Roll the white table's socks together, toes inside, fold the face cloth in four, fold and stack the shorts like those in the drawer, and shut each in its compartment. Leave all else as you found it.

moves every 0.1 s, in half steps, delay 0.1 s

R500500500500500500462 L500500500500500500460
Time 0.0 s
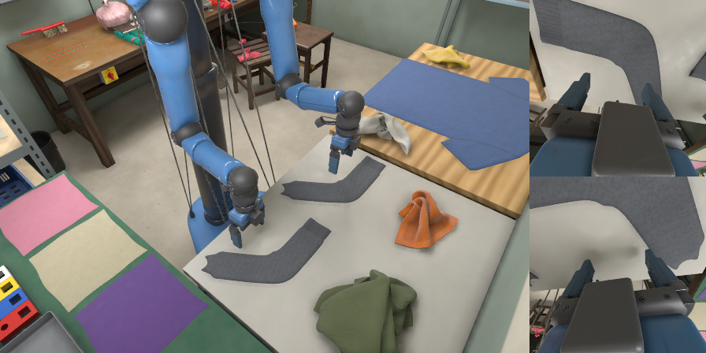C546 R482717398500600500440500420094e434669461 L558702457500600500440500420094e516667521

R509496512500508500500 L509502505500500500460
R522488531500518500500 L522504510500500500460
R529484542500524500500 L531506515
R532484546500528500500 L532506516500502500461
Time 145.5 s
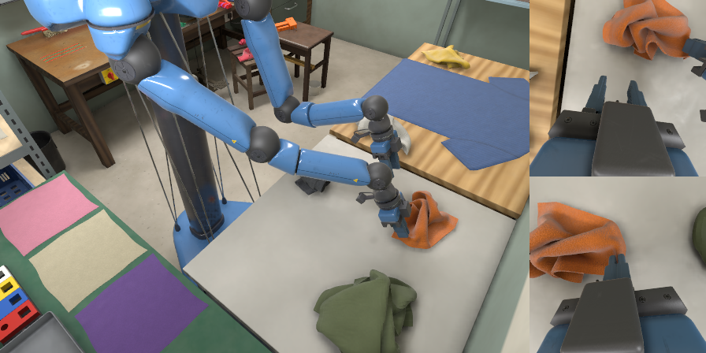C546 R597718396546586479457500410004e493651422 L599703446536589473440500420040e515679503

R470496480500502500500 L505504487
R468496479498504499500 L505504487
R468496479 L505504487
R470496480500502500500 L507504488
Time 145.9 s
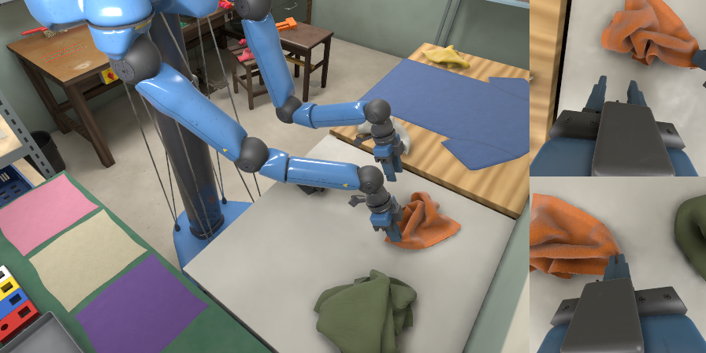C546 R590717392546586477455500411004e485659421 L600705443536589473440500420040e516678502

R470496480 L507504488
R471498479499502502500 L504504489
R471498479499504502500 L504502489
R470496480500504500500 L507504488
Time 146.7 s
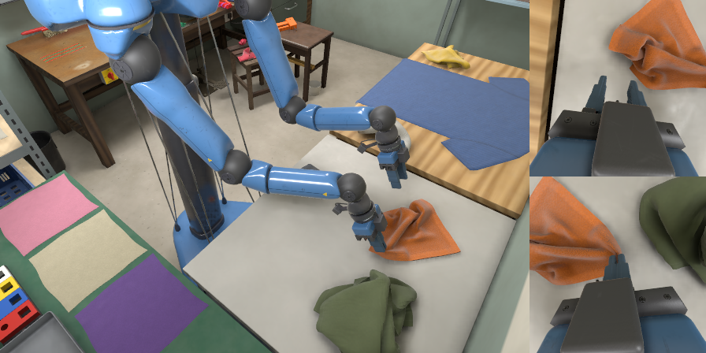C546 R577716383545586476452500412004e474668420 L603707438536589472440500420040e519677498

R495498497
hold
hold
hold
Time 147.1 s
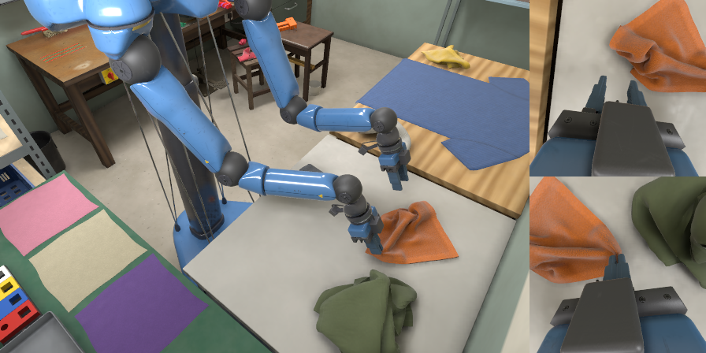C546 R575716381545586475451500413004e472669419 L604707437536589473440500420040e520676498

R485500503 L492500498498504499500
R470502508500502500500 L485502494498508496500
R465502510500504500500 L481502494498508496500
R466500511500504500500 L481502494498506496500
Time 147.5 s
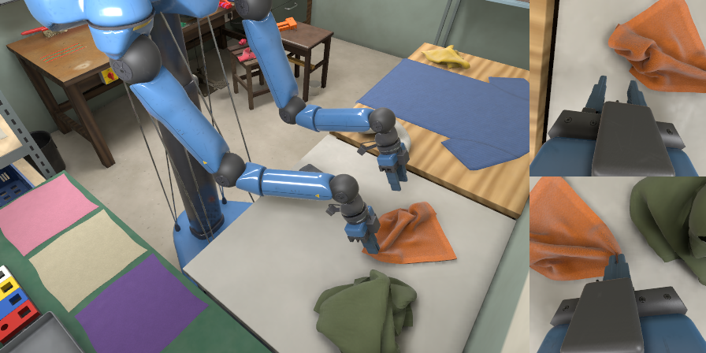C546 R571716382544586475451500413004e469671420 L602708436537588470438500422040e518677499

R466502511500504500500 L483502493498506496500
R467502509500504500500 L483502493497508498500
R467502509500504500500 L483504493497508498500
R467502509500504500500 L483504493498508496500
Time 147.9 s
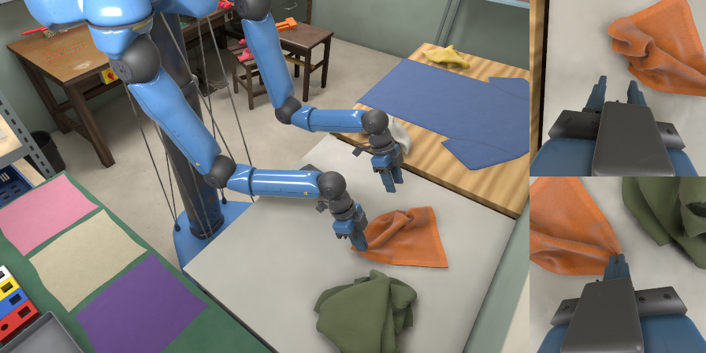C546 R564716384544586473448500414004e462675423 L598708435537587467434500425040e515678500

R466502508500504500500 L482502495498508496500
R468502507500504500500 L484502496498506496500
R481502505 L490500497
L497500498500502500500
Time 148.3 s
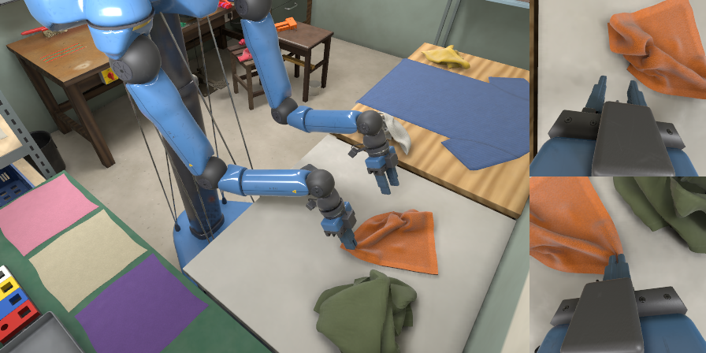C546 R557717386543586472446500416004e455678425 L595709433538585463430500429040e512680502

hold
hold
hold
hold
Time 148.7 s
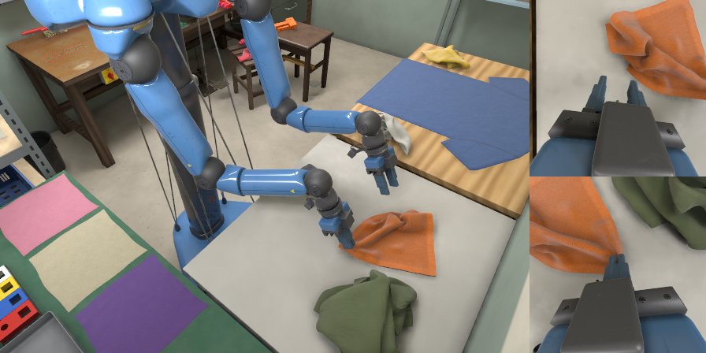C546 R556717386543586472446500416004e455679425 L594709433537585463429500430040e511680502

hold
hold
L498506487497510498500
L498514476495520497500
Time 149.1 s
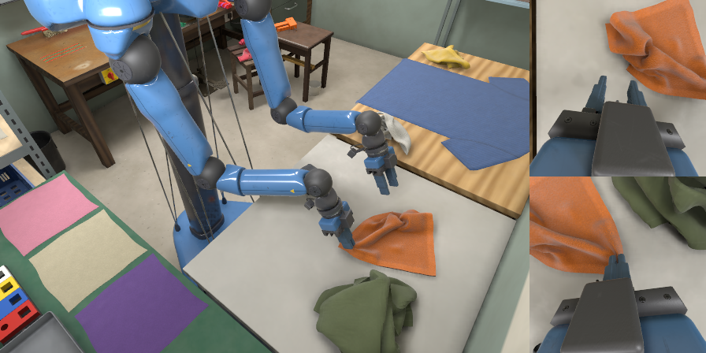C546 R556717387543586472446500416004e455679425 L594709433537585463429500430040e511680502

L497516473495524497500
L496512470493526496500
L496512470493526496500
L497514473493524496500
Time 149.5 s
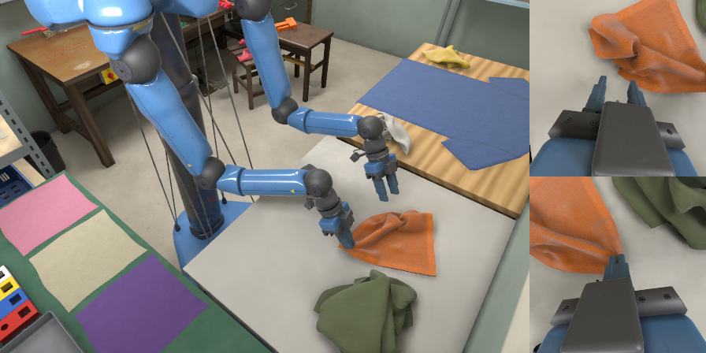C546 R556717386543586472446500416004e455679425 L593712427532582453418499443040e512680502

L495514472493524496500
L495516472495524497500
L498518476495520497500
L502520480495516497500
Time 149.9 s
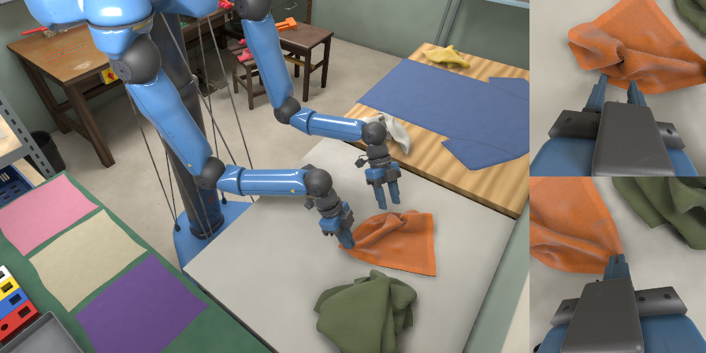C546 R556717387543586472446500416004e455679425 L593716420524579444408499460040e515679501

L504522481497516498500
L503522483497514498500
L501512489497508498500
L499504497
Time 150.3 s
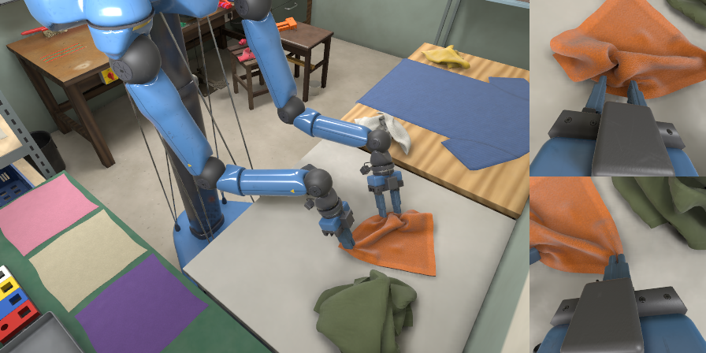C546 R556717386543586472446500416004e455679425 L593721416518577439404500471040e518677499

hold
hold
L497500501
L496502500
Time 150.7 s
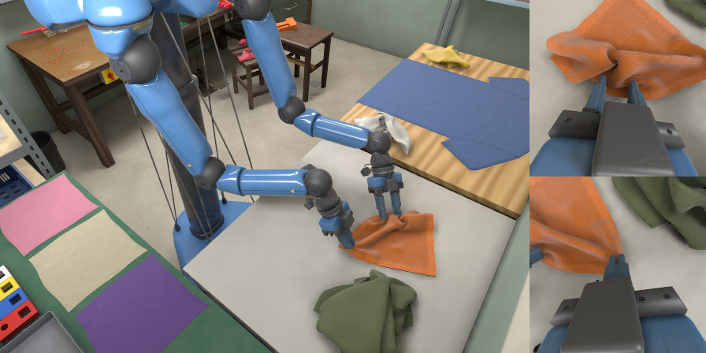C546 R556717387543586472446500416004e455679425 L593721416518576438404500472040e518677499

hold
hold
L498500499
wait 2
L500502500
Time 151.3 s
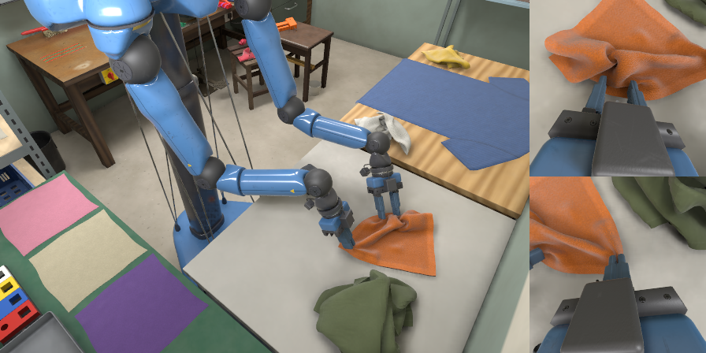C546 R556717387543586472446500416004e455679425 L593721416518576438404500472040e517677499

L500504500
hold
hold
L500504500
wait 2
L500504500502500501490
L500504500502500501490
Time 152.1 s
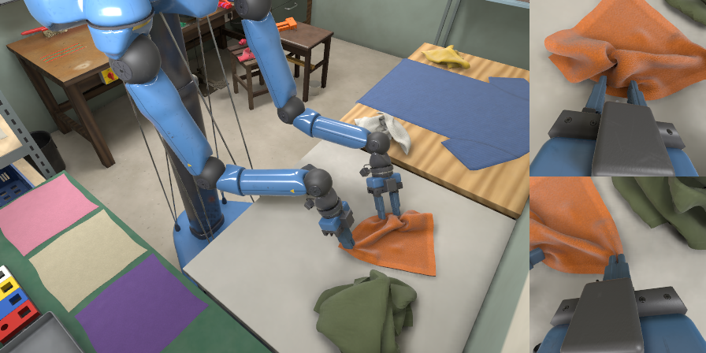C546 R556717387543586472446500416004e455679425 L593722416518576438404500472040e517677499

L498504499500500500490
hold
L500506500500500500490
L502504501502500501490
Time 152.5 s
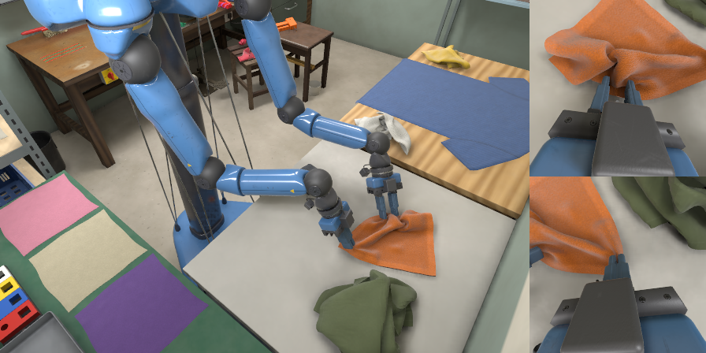C546 R556717387543586472446500416004e455679425 L592722415518576438404500472030e517677499

L500504500502500501490
L500506500500500500490
L500506500500500500490
L500504500502500501490
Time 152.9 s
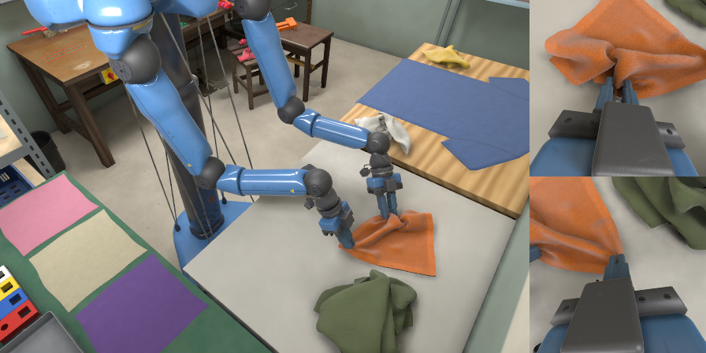C546 R556717387543586472446500416004e455679425 L592722416518576438404500472020e517677499

L500506500502500501493
L500506500500500500494
L499506502500500500494
L502506501503500499494
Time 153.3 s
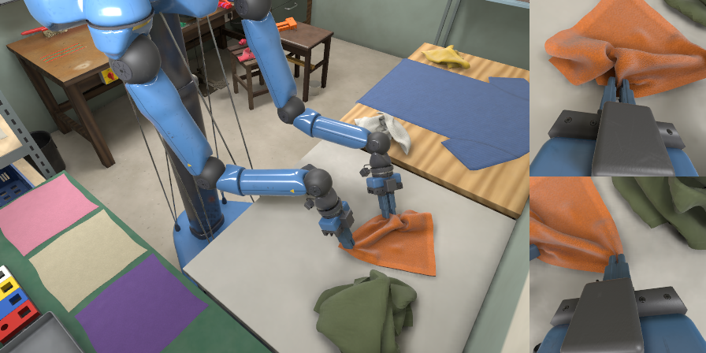C546 R556717387543586472446500416004e455679425 L592722415518576437404499472011e518677499

L502506501
hold
L502506501500500500500
hold
hold
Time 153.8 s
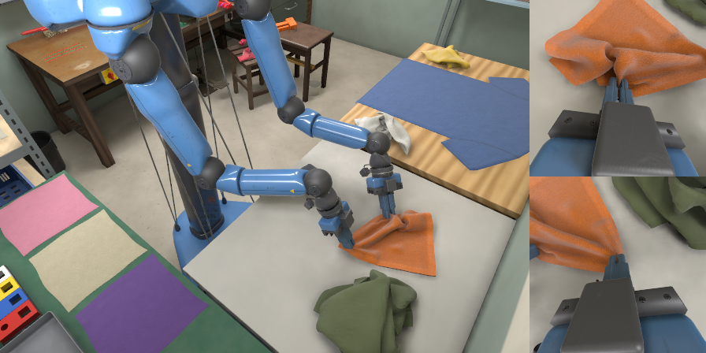C546 R556717387543586472446500416004e455679425 L592722415518576438404500473007e518677499

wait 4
L502504501
hold
hold
R502486501498502499500 L501484507502492501500
R504470505498502496500 L499462513503484499500
R504462509496502495500 L498450515501482498500
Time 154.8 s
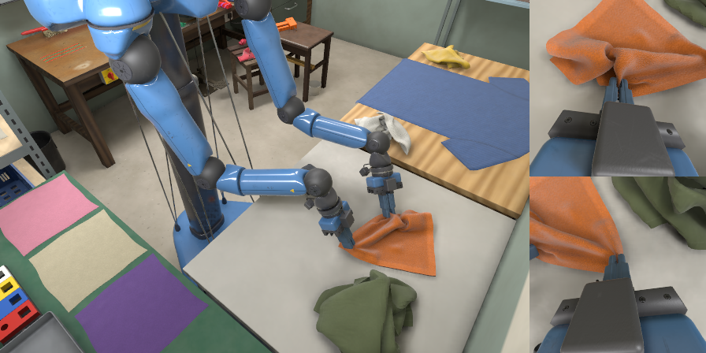C546 R556716387543586472446500416004e455679425 L592720416519576438405499470007e517678500

R503458511496502495500 L496450519497484498500
R504456514497502494500 L498452520495484497500
R506456513497502494500 L499454522495484497500
R506458513496502495500 L500452521495484497500
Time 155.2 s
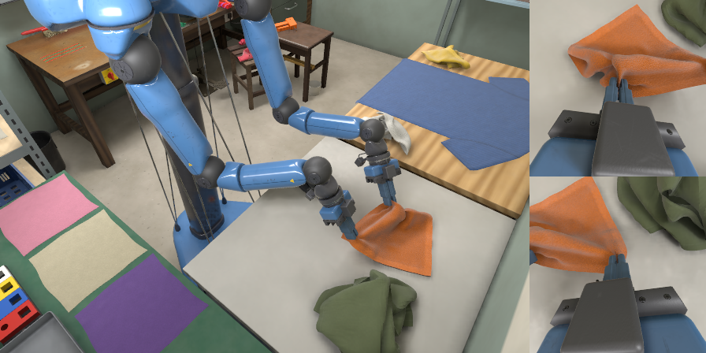C546 R557707389547583469445500417004e455679426 L592709420528575440409500458007e513680502

R506458513497502494500 L500452521497484498500
R504458514497502494500 L500452521497482498500
R504458514494502494500 L497452521495482497500
R505458512494500494500 L497454521495484497500
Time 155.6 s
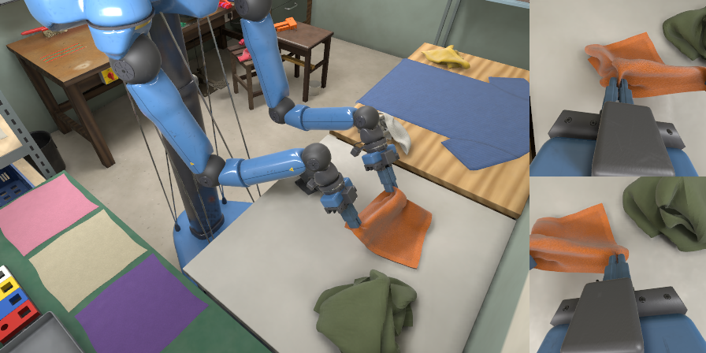C546 R559698392550580466444500417004e456678427 L592699425537573442415500447007e509681505

R505458512497500494500 L499454522495484497500
R504456514497502494500 L498454520495488497500
R500454516496502495500 L496454519496492495500
R498454515494500494500 L495454520494494494500
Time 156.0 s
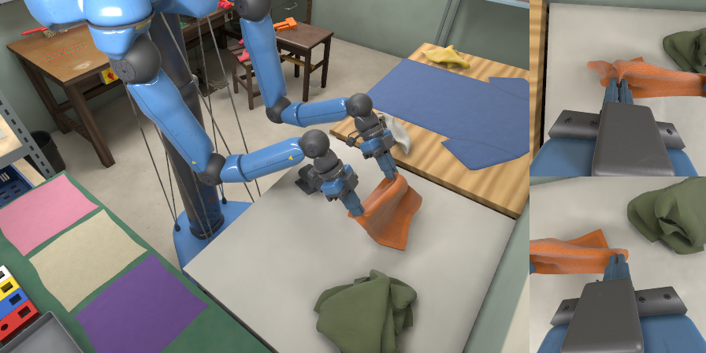C546 R560688395554576464444500417004e457678429 L591688429545569443421500438007e507682506

R498454515495500493500 L495454520494494494500
R498454515497502494500 L495452520494494494500
R498452515497502494500 L496452519494492494500
R498454515494500494500 L496454519494492494500
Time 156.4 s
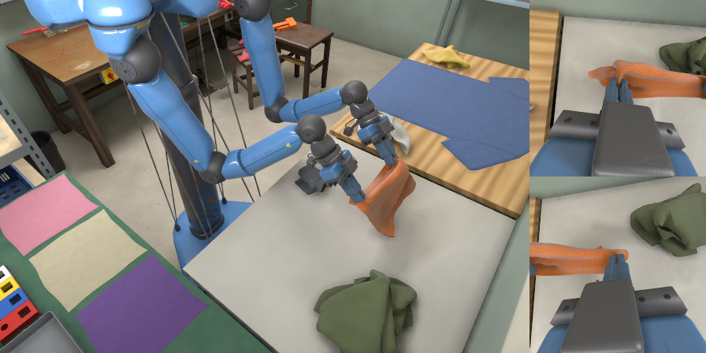C546 R559678399558572461444500417004e458678430 L590678434550565442424500435007e506682508

R498454515494500494500 L495454520494494494500
R498454515497502494500 L495454520494494494500
R498454515497502494500 L495454520496494495500
R500454516494500494500 L495454520496494495500
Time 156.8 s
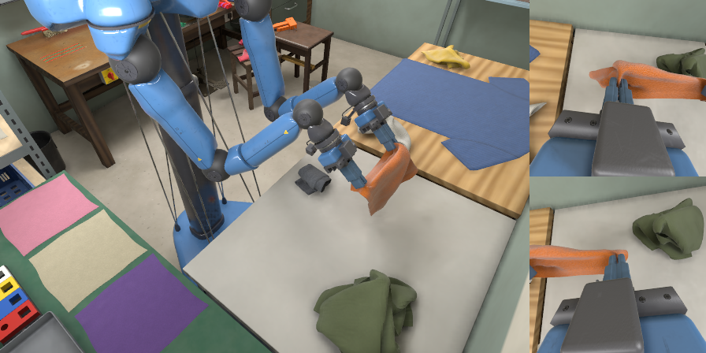C546 R559667402561568459444500417004e461677431 L589668438555560442427501431006e505682508

R500452516494500494500 L496452519494492494500
R498454515497502494500 L496452519494492494500
R498458512497502494500 L496456519494494494500
R499472506 L498474512
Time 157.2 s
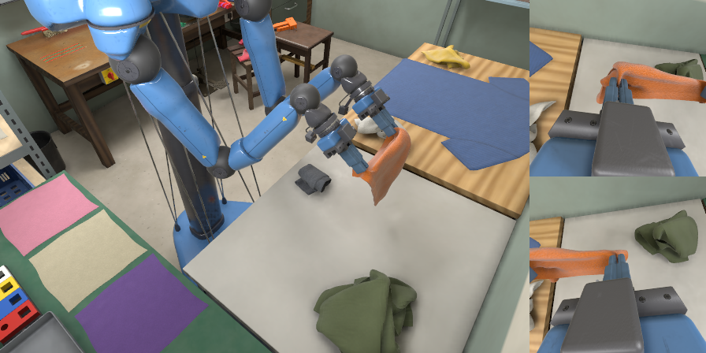C546 R559657406564563457444500417004e464675433 L588657442560555442431501428006e506682508

R498490503498500499500 L500492504
R500500500
hold
hold
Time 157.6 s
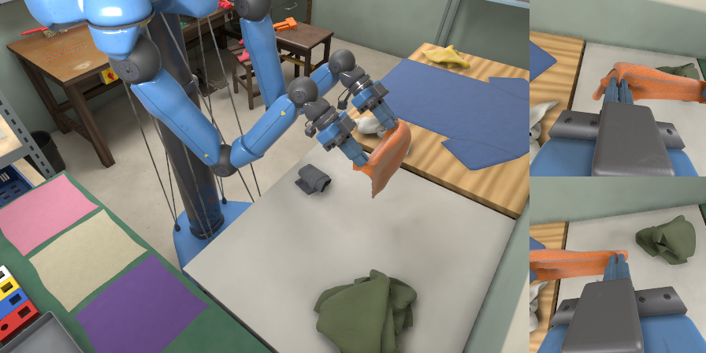C546 R559653407565561456444500417004e465675434 L587654444561553442431500427006e507682508

hold
hold
hold
hold
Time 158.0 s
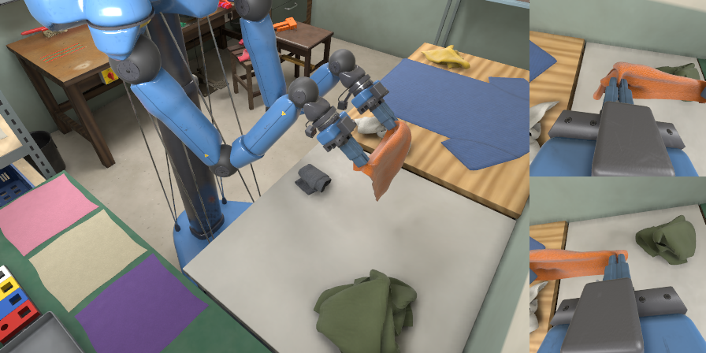C546 R559654407565561456444500417004e465675434 L587654444562553442431500427006e507682508

hold
hold
hold
hold
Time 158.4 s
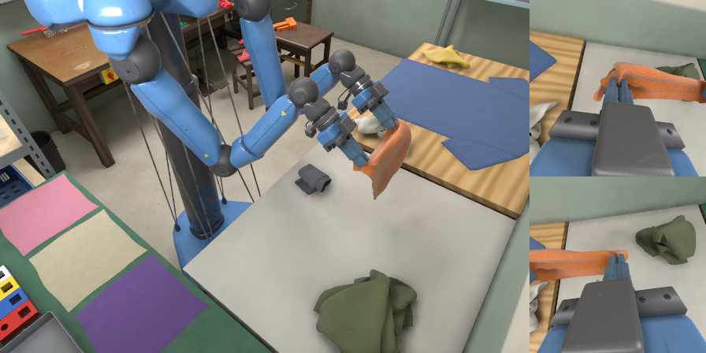C546 R559654407565561456444500417004e465675434 L587654444561554442431500427006e507682508

hold
hold
hold
hold
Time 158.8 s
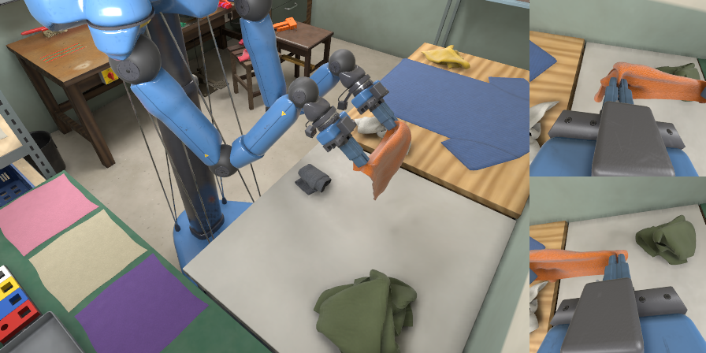C546 R559654407565561456444500417004e465675434 L587654444561554442431500427006e507682508

hold
hold
hold
hold
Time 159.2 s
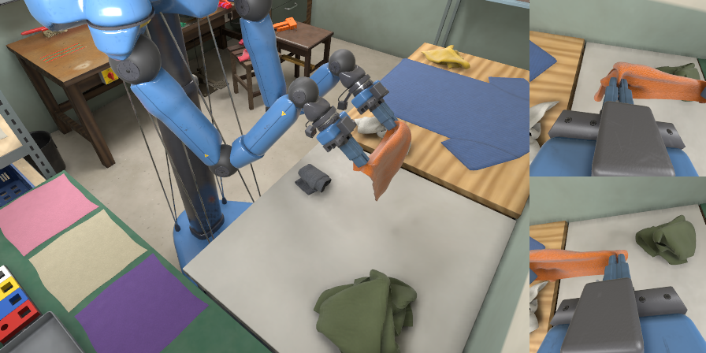C546 R559654407565561456444500417004e465675434 L587654444561554442431500427006e507682508

R518500485 L520500489
R537502471501500503500 L540500474502498501500
R546504464 L548502468
R547504462 L548504468501498503500
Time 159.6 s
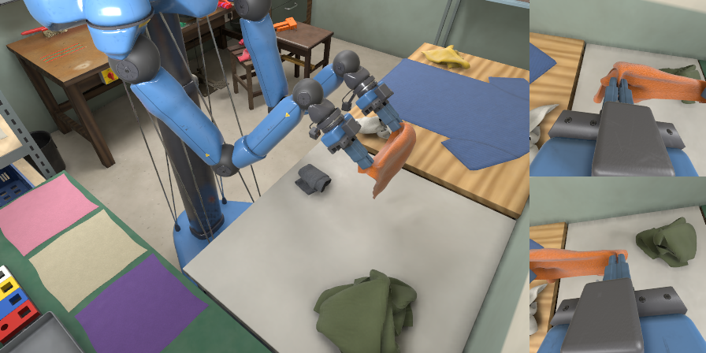C546 R563654404565562456444500417004e468673432 L592654441561554443431501427006e510681505

R544504463500500500500 L546504468
R543502465 L545500470
R542500466502500501500 L544500472502500501500
R543500465 L545500473
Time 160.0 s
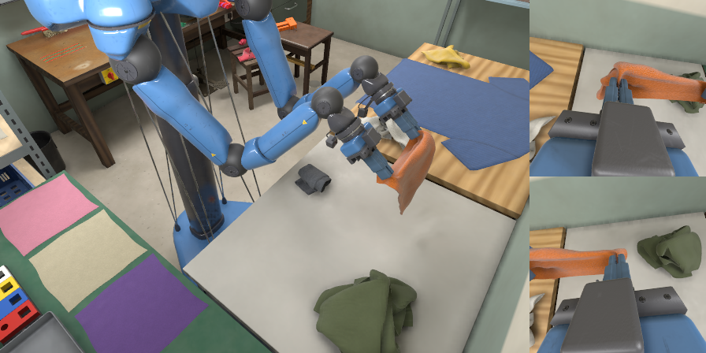C546 R573655396565563457444500417004e474669429 L602655434561555443432500427007e518677500

R544504463 L547502469502498501500
R544504463499500502500 L547504469
R544502463 L546502471502498501500
R540504465501500503500 L543504474
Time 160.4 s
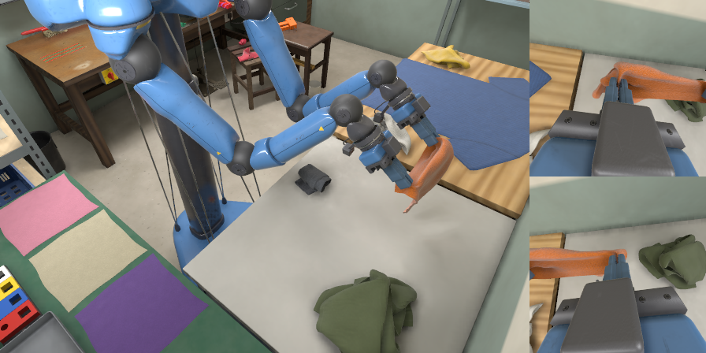C546 R583656389564564458445500416004e481664425 L612656427560557444432500427007e526673495

R525518477 L528518484501498503500
R509532489502502504500 L510532494502498504500
R500540496504502505500 L502538501503498502500
R499540497504502505500 L501540503503498502500
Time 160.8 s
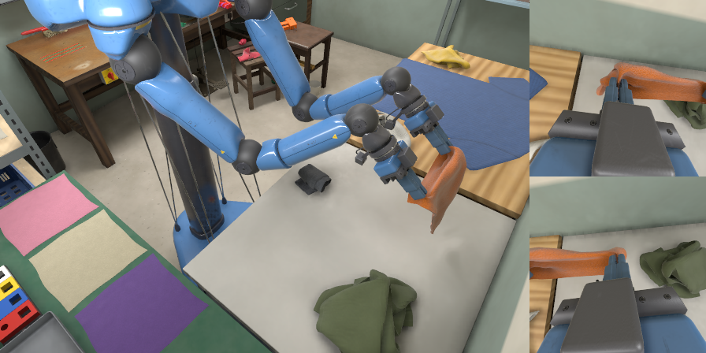C546 R590660384563566459445500416004e484660422 L619660422559559445432500427007e529670492

R500540496501500505500 L502542501
R498542496501500505500 L502542501503500502500
R487542506503502506500 L490542510502500504500
R475542516503502506500 L476542521502498504500
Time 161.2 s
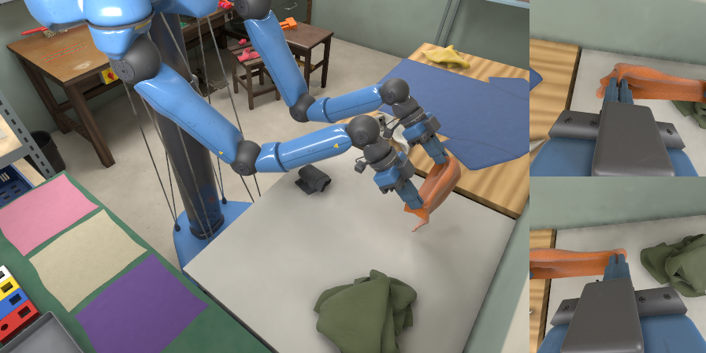C546 R590669384561569461446500416004e483661422 L619669422558561446431500427007e527671494

R468542521503502506500 L471540527503498502500
R468540521503502506500 L469540526503498502500
R468542521503502506500 L469542526502498504500
R469544519503502506500 L470542524504498505500
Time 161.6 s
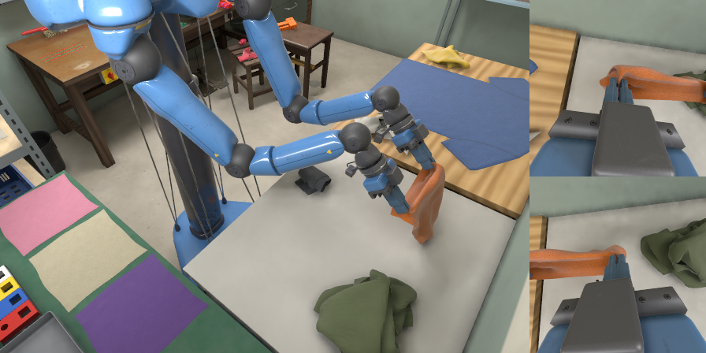C546 R584678388557573463445500416004e478666424 L613678426556564447432500427007e521676498

R470544520503500506500 L473542524
R469542522503500506500 L470542524503498502500
R468540521503502506500 L469540526502498504500
R468536521501502505500 L470536524504500505500
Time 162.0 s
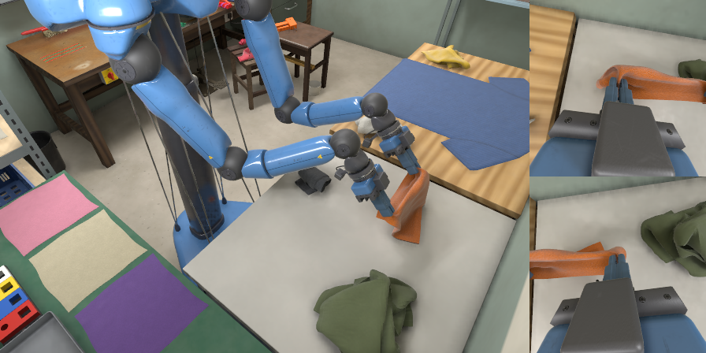C546 R578688393554576465446500416004e472670426 L607688431555567449432500427007e514679503

R468536521502502504500 L472536525
R468538521502502504500 L472536525503498502500
R470536520501500505500 L470536524505498503500
R470536520501500505500 L470536524504498505500
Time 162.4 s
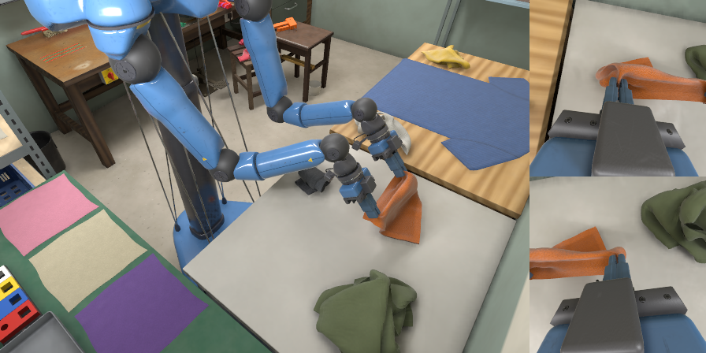C546 R571696398552579466445501416004e465674428 L600696436553569450432500427007e507682508

R469538522501502505500 L472536525
R469536522502502504500 L472536525503498502500
R469536519502502504500 L470536524505498503500
R468536521501502505500 L470534524
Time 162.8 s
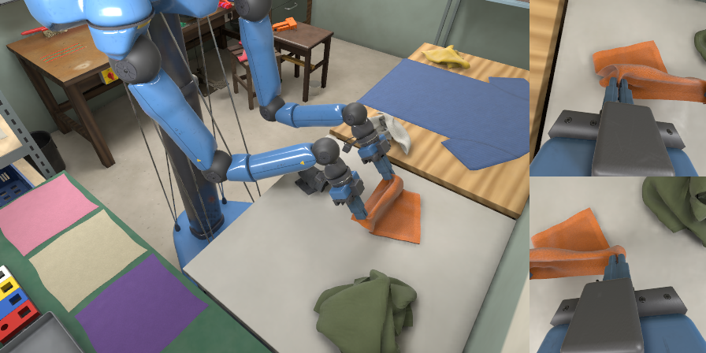C546 R564705403549581468445501416004e457678431 L593705442551572453432500427007e499684513

R467534522501500505500 L469534526502500504500
R464532523502500504500 L466532527504500505500
R466530524502502504500 L466530527
R466530524501502505500 L465528529503498502500
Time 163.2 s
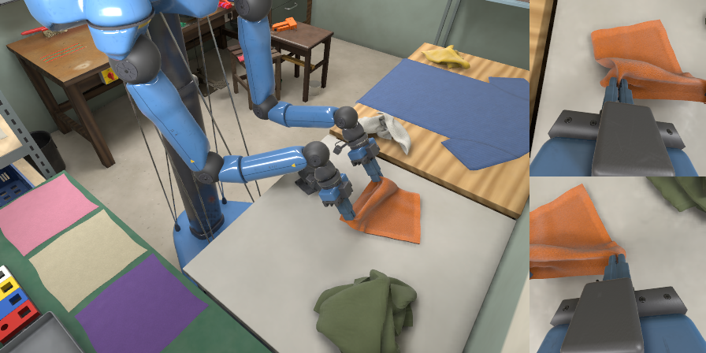C546 R558711408547583470446500416004e452680432 L587711446549574454431500427007e494685517

R464532523501502505500 L465528529504498505500
R464530523501502505500 L468530528
R468528523502500504500 L469528526
R471526518502500504500 L474524522
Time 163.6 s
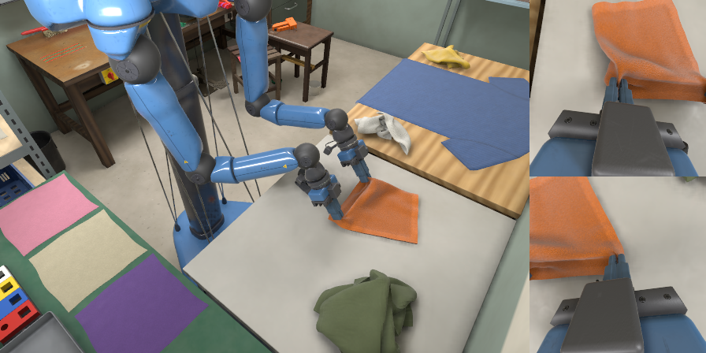C546 R551718413545585471445500416004e446682434 L580718451547576456432500427007e487685522

R482516511 L485514514
hold
hold
L499502502
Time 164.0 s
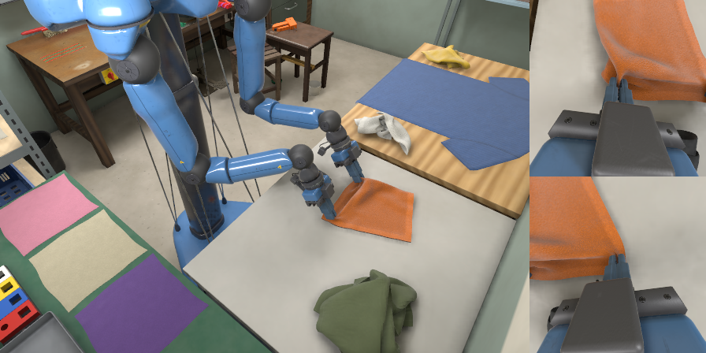C546 R547721416544585472445500416004e442683434 L576721454547576455432500427007e482685524

R498500499 L500500500500500500500
hold
hold
hold
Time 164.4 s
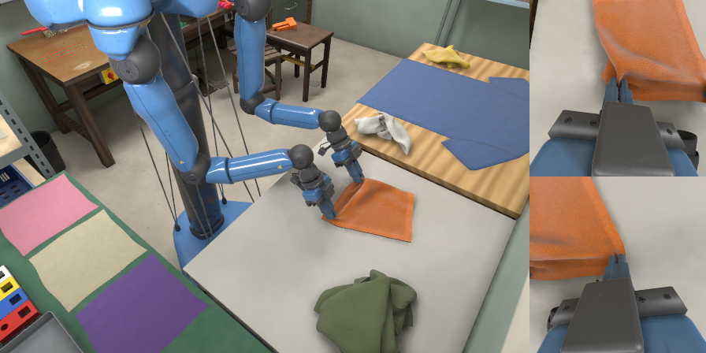C546 R547721416544585472445500416004e442683434 L576721454547576455431499427007e482685524

L499500502500498500533
hold
hold
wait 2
L500502500
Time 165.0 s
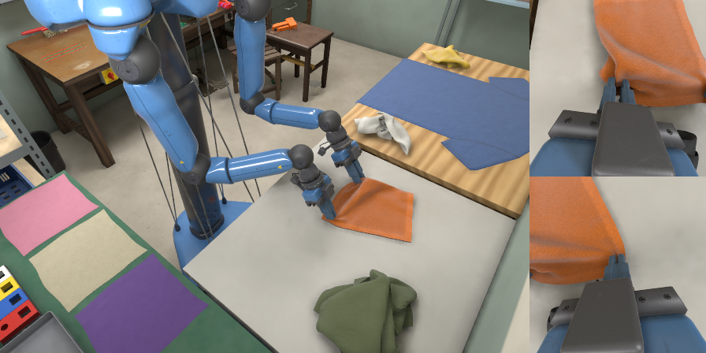C546 R547721416543586472445500416004e442683434 L576721454547576455432499427019e482685524

hold
hold
hold
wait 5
L498498503501508498495
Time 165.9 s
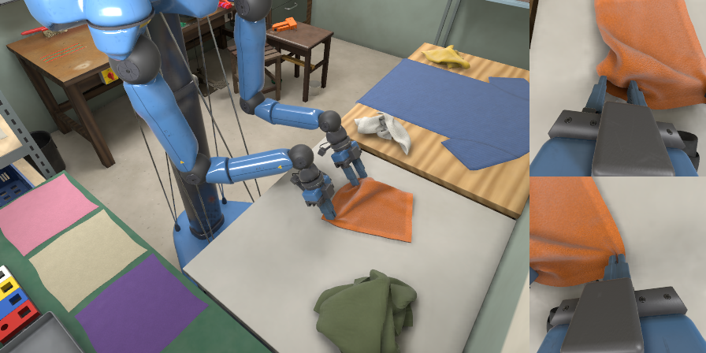C546 R547721416543586472445500416004e442683434 L576721454547576455432499427040e482685524

L497496505499518497500
L495494504498522496500
L495494504498520496500
L498498503498520496500
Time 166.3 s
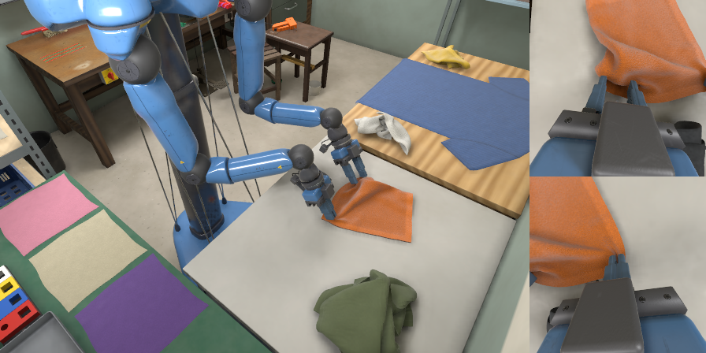C546 R547721416543586472445500416004e442683434 L576720455543575449423500436035e481684524

L497502501495520497500
L496504502495520497500
L496502502497520498500
L499500502
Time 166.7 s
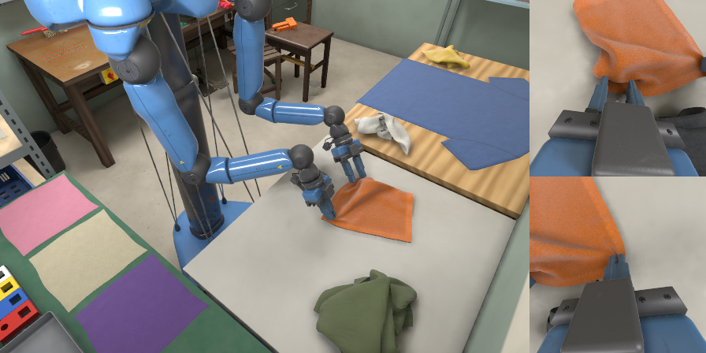C546 R547721416543586472445500416004e442683434 L575721456536572440414500449035e481684524

hold
hold
L500500500500500500500
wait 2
L500500500
L500502500
hold
